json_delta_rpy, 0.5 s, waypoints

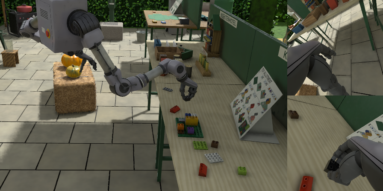R 589 -358 89, 0 0 -100, 100 -5 0, 25, tips 15 26 124, 22 66 125, 5 66 125, -12 42 56, -28 40 51. L 344 484 26, 0 0 -100, -100 0 0, 96, tips 15 12 123, 26 -105 124, 5 -106 125, -16 -106 122, -40 -102 103. Base. Camera -544 -1597 819, 51 76 -40, 84 -54 4

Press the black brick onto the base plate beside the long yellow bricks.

{"right": {"position": {"x": -91.6, "y": -187.6, "z": -11.8}, "rotation": {"roll": -0.4, "pitch": 0.2, "yaw": -29.1}, "grip": 0.11, "thumb": {"thumb_x": 4.0, "thumb_y": 32.8, "thumb_z": -12.9}, "index": {"index_x": -1.0, "index_y": -17.1, "index_z": -5.4}, "middle": {"middle_x": 0.0, "middle_y": -16.0, "middle_z": -6.4}, "ring": {"ring_x": 0.1, "ring_y": 0.0, "ring_z": -0.1}, "little": {"little_x": 0.2, "little_y": 0.1, "little_z": -0.1}}, "left": {"position": {"x": 0.0, "y": -0.1, "z": -0.2}, "rotation": {"roll": 0.1, "pitch": 0.0, "yaw": 0.0}}}
